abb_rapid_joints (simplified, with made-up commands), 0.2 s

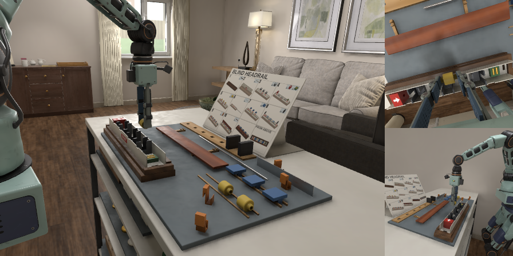R joints -60 46 -39 86 31 59 24, 490 322 122, 0 -1 -100, -18 -98 1, 43. Torso joints 395. Base. Camera 41 -501 371, 60 75 -28, 79 -62 2
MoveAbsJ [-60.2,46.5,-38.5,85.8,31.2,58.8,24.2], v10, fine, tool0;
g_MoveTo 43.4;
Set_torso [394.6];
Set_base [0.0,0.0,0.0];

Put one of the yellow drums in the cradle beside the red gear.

MoveAbsJ [-62.7,49.9,-37.9,77.5,31.8,62.7,30.6], v400, fine, tool0;
g_MoveTo 33.6;
Set_base [-0.2,0.1,0.0];
